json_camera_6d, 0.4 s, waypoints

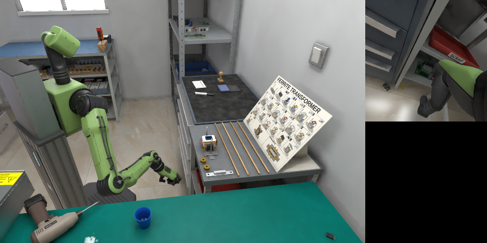R -73 353 1299, -6 83 56, 99 10 -4, 32, tips 16 14 108, 16 79 109, 6 43 74, -10 40 66. Base. Camera 1519, -1 -84 -54
{"arm": {"position": [-0.073, 0.353, 1.299], "rotation": [0.092, -0.555, 0.826, 0.994, 0.098, -0.045], "gripper": 0.032, "thumb": [0.016, 0.014, 0.108], "index": [0.016, 0.079, 0.109], "middle": [0.006, 0.043, 0.074], "ring": [-0.010, 0.040, 0.066]}, "base": [0.000, 0.000, 0.000]}

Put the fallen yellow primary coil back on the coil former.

{"arm": {"position": [-0.072, 0.433, 1.350], "rotation": [0.092, -0.555, 0.827, 0.994, 0.097, -0.045], "gripper": 0.032, "thumb": [0.016, 0.014, 0.108], "index": [0.016, 0.079, 0.109], "middle": [0.006, 0.043, 0.074], "ring": [-0.010, 0.040, 0.067]}, "base": [0.000, 0.000, 0.000]}
